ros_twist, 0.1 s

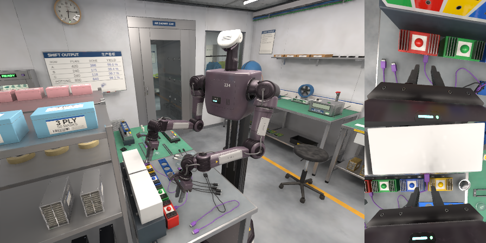R 488 -281 186, 25 -8 -97, -28 -96 0, 30. L 519 19 85, 26 -9 -96, -29 -96 1, 30. Base. Camera 999 537 790, -66 -66 -36, -70 71 -2

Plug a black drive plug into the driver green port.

right_twist: {linear: {x: -0.114, y: 0.113, z: -0.005}, angular: {x: -0.05, y: -0.02, z: 0.62}}
right_gripper: {position: 0.026}
left_twist: {linear: {x: -0.075, y: 0.027, z: 0.127}, angular: {x: -0.19, y: -0.01, z: 0.62}}
left_gripper: {position: 0.026}
cmd_vel: {linear: {x: 0.000, y: 0.000}, angular: {z: 0.00}}
